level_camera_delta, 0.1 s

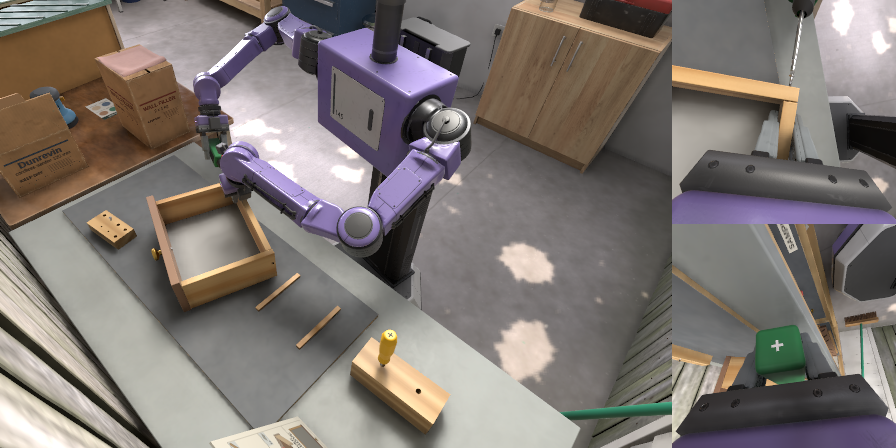R -355 810 1028, 11 80 -59, 87 21 45, 46. L -244 787 818, -20 90 38, 89 0 45, 19. Base. Camera 1624, 3 74 67, 100 -4 0

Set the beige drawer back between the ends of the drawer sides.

R503499495500500500490 L501500500500500500481 B500500500
